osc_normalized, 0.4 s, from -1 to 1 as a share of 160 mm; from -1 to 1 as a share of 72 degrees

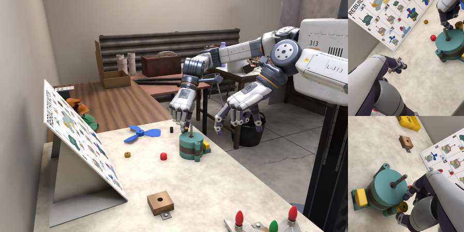R 585 -151 83, 4 -1 -100, 74 67 2, 14, tips 14 27 124, 15 68 126, 6 44 72, -10 40 64, -22 39 59. L 528 73 162, 0 0 -100, -94 34 0, 96, tips 15 11 123, 24 -104 125, 6 -104 125, -10 -40 66, -21 -39 60. Base. Camera 942 578 462, -37 -85 -38, -92 40 -2

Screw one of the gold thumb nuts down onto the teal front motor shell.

[-0.007, -0.003, -0.001, -0.001, 0.003, -0.010, 0.84, 0.006, 0.018, 0.003, 0.001, -0.035, 0.000, 0.000, 0.000, 0.000, 0.000, 0.000, 0.007, -0.003, -0.001, 0.007, 0.000, 0.000, 0.000, 0.000, 0.000, 0.000, -1.00, 0.000, 0.000, 0.000, 0.000, 0.000, 0.000, 0.000, 0.000, 0.000, 0.000, 0.000, 0.000, 0.000, 0.000, 0.000, 0.000, 0.000, 0.000]
